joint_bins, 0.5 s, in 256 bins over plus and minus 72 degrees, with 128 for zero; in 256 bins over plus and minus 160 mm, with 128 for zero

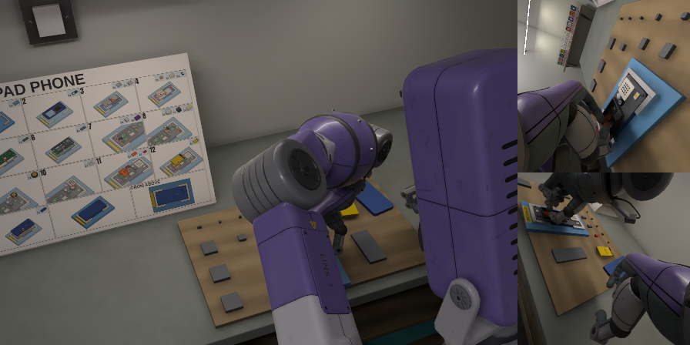R joints 147 79 -94 136 86 -65 29, 442 -202 44, 0 0 -100, 86 52 0, 26, tips 16 18 106, 16 76 107, 6 43 74, -10 41 66. L joints 156 -4 -123 78 130 -115 136, 443 32 32, -52 8 -85, -13 -99 -2, 2, tips 17 -33 107, 18 -58 108, 6 -43 68, -10 -41 61. Torso joints 238. Base. Camera -103 397 761, 71 -32 -63, -41 -91 0

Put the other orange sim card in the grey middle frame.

128 128 128 128 128 128 128 69 128 128 128 128 128 128 128 128 128 128 128 128 128 128 128 128 128 128 128 16 128 131 129 127 123 129 128 128 130 128 128 129 128 128 128 128
